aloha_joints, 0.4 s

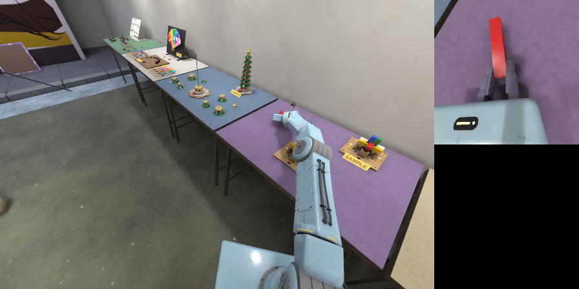R joints 10 77 23 35 -48 17 -162, 938 -58 14, 83 -3 -55, -4 -100 0, 18. Torso joints 407. Camera 20 201 617, 69 14 -71, 20 -98 0
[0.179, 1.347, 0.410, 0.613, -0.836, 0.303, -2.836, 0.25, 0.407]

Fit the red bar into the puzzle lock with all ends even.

[0.176, 1.306, 0.390, 0.655, -0.836, 0.310, -2.808, 0.00, 0.407]
